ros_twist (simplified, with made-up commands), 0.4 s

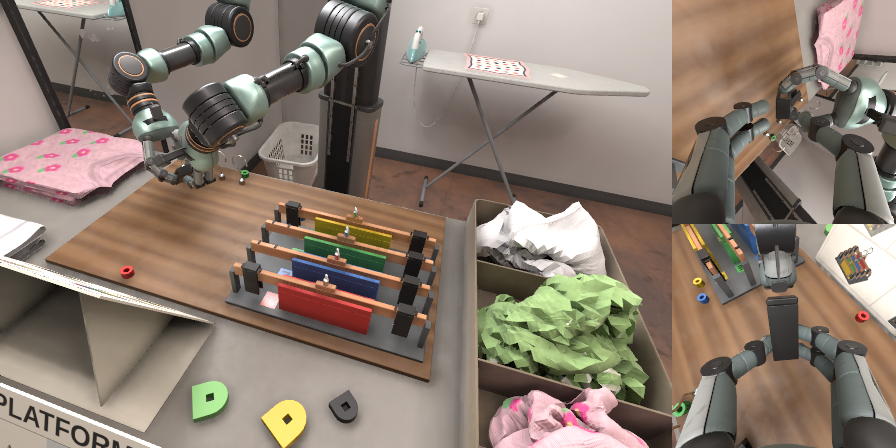R 530 -65 960, 18 68 -71, 97 -26 -1, 18, tips 0 -17 144, 12 18 146, -12 18 146. L 543 -12 1006, -18 -68 -71, -13 -70 71, 31, tips 0 25 145, 12 -24 147, -12 -24 147. Base. Camera 925 554 1397, -67 -37 -64, -53 85 6

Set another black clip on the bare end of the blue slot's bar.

right_twist: {linear: {x: 0.000, y: -0.001, z: 0.000}, angular: {x: 0.00, y: 0.00, z: 0.00}}
right_gripper: {position: 0.003}
right_thumb: {thumb_x: 0.000, thumb_y: 0.000, thumb_z: 0.000}
right_index: {index_x: 0.000, index_y: 0.000, index_z: 0.000}
right_middle: {middle_x: 0.000, middle_y: 0.000, middle_z: 0.000}
left_twist: {linear: {x: -0.011, y: -0.043, z: -0.044}, angular: {x: 0.00, y: 0.02, z: 0.00}}
left_gripper: {position: 0.020}
left_thumb: {thumb_x: 0.000, thumb_y: -0.012, thumb_z: 0.001}
left_index: {index_x: 0.000, index_y: 0.014, index_z: 0.000}
left_middle: {middle_x: 0.000, middle_y: 0.014, middle_z: 0.000}
cmd_vel: {linear: {x: 0.000, y: 0.000}, angular: {z: 0.000}}
